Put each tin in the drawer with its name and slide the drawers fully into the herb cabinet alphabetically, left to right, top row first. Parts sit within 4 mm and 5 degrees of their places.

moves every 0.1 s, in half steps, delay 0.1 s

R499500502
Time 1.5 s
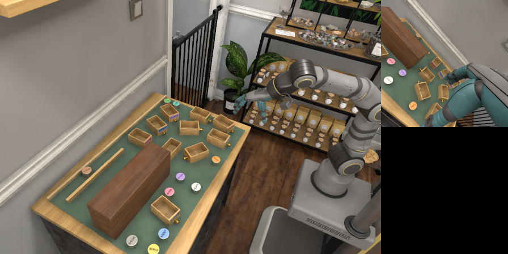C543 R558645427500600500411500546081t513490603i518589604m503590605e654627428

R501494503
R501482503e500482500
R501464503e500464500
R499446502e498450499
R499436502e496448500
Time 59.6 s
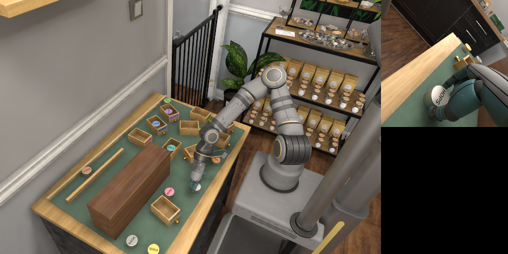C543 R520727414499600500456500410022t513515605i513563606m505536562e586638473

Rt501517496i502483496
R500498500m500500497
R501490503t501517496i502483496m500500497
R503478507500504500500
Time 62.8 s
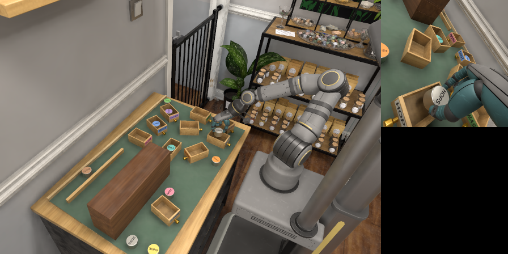C543 R546718484500600500400500503020t513517604i513561605m505537553e630629457

R498548499
R500534500
R500518500
hold
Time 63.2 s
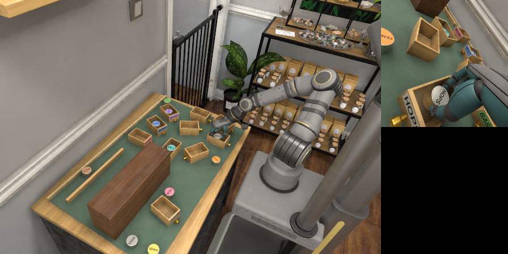C543 R546726484500600500400500503020t513517604i513561605m505537553e628631460

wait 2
Rt500508499i501491499
Rt501500500i500499500
Rt500499500i500501500
Rt500499500i500502500
Rt500498500i500502500
Rt500498500i500503500
Rt500496500i500503500
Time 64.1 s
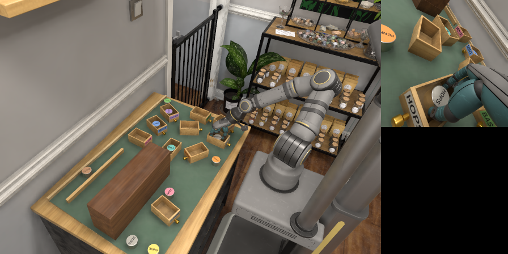C543 R546727484500600500400500504026t513513604i512566606m505537553e628632461

Rt500497500m500500502
Rt500498500m500500505
hold
R500482500m500500505
R498454499m500500504
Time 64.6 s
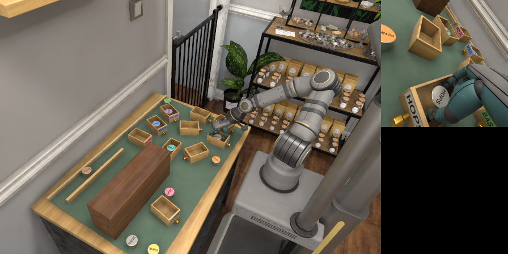C543 R546726484500600500400500504028t513511604i512567606m505537558e628631460

R497438498m500499504
R494446494500498500500
R486462481500496500500
R473472461500494500500
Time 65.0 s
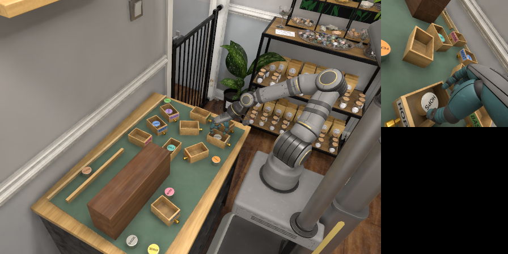C543 R545717483500600500400500503028t513511604i512567606m505536562e630628456

R456476436500492500500
R441482411500488500500
R431488396500486500500
R427492388500484500500
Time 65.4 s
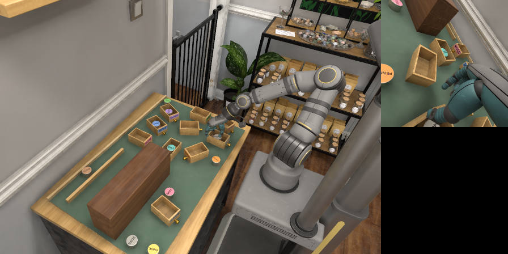C543 R536713470500600501400500496028t513511604i512567606m505536562e623622453

R427494388499486502500
R425496387499484502500
R427500388499484502500
R425502387500484500500
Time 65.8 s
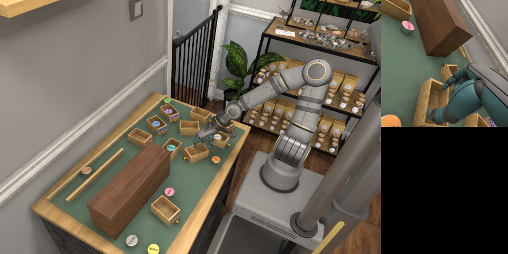C543 R523713450500600501401500487028t513511604i512567606m505536562e608615451

R427504388500486500500
R426506390499486502500
R426508390499486502500
R425510387499484502500
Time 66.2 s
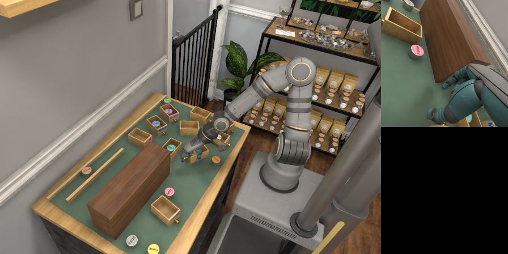C543 R510714431500600500402500479028t513511604i512567606m505536562e590611444

R427510388500484500500
R431512393500484500500
R441518407499486502500
R456528428499490502500
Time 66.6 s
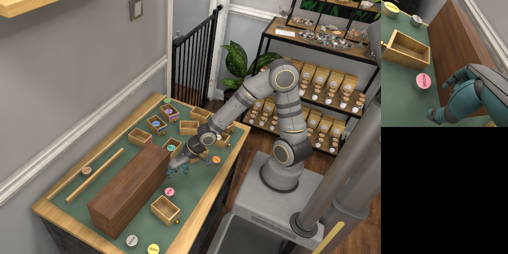C543 R498716413500600500404501470028t513511604i512567606m505536562e574612435

R472538455
R488548478502496501500
R497548493
R500542500
